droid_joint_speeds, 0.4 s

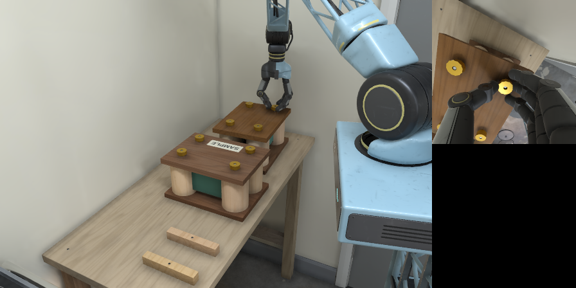R joints 45 50 -28 94 31 45 86, 376 -646 180, 0 1 -100, -99 -13 0, 26, tips 0 -23 176, 30 18 177, 0 27 180, -30 13 177. Torso joints 624. Base. Camera 245 782 754, 22 -86 -47, -97 -24 -3

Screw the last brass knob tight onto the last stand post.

[-0.26, 0.14, -0.41, -0.01, 0.41, 0.17, 1.54, 0.92, 0.000, 0.000, 0.000, 0.000, 0.000, 0.000, 0.000, -0.006, -0.004, 0.000, 0.000, 0.000, 0.000, 0.000, 0.000, 0.000]
